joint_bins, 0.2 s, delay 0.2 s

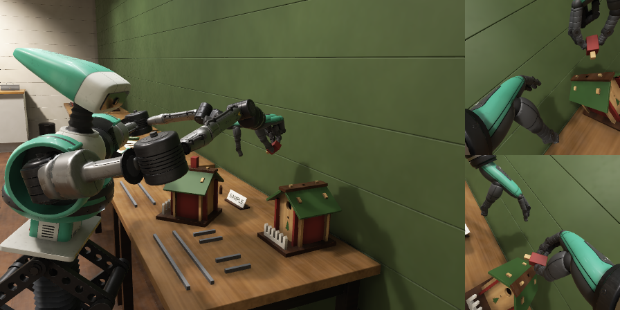R joints 116 24 -87 83 85 -37 8, 628 99 329, 41 29 -86, 45 76 47, 19, tips 15 28 124, 23 62 125, 6 63 125, -11 42 56, -22 42 51. L joints 116 81 -91 119 54 -44 48, 593 281 289, 54 -8 -84, -83 12 -55, 96, tips 15 18 120, 21 -111 122, 4 -111 123, -13 -112 119, -28 -109 99. Torso joints 195. Base. Camera 436 -1114 576, 5 97 -23, 100 -5 2

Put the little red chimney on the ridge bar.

125 127 133 123 137 136 87 12 128 128 128 128 128 128 128 128 128 128 128 128 128 128 128 129 128 128 128 129 127 128 255 128 128 128 128 128 128 128 128 128 128 128 128 128 128 128 127 128 128 128
